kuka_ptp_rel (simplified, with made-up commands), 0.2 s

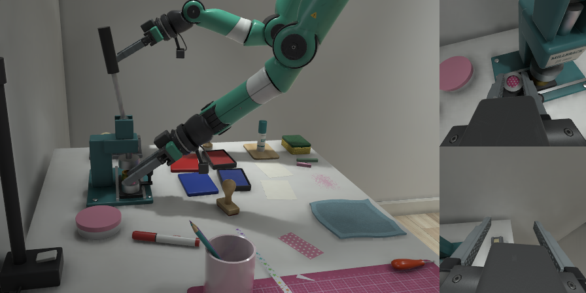R joints 0 12 97 0 -51 0, 535 -200 282, 84 0 -54, 0 -100 0, 80. L joints -19 18 32 -90 -14 102, 462 105 56, 79 -1 -62, -1 -100 0, 31. Torso joints 573. Base. Camera 318 1036 491, -6 -93 -35, -100 4 5

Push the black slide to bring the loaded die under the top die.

L: PTP_REL {A1 0.08, A2 -1.90, A3 3.99, A4 8.21, A5 -0.07, A6 -8.51}
